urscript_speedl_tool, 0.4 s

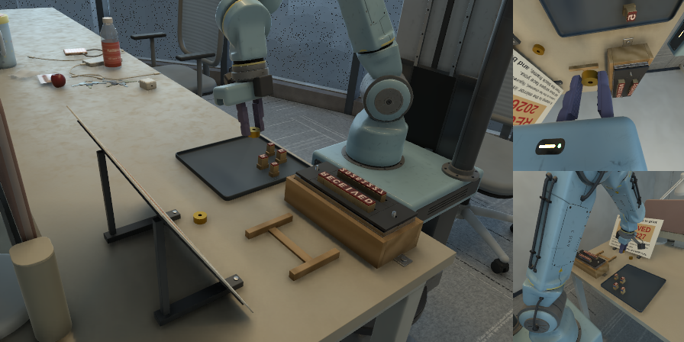R 17 320 747, 18 96 -20, 75 0 66, 24. Camera 1211, 2 49 87, 100 -5 0

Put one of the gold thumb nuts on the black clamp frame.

speedl(in_tool([-0.178, 0.136, 0.064, 0.00, 0.00, 0.00]), a=5)
rq_move(199)
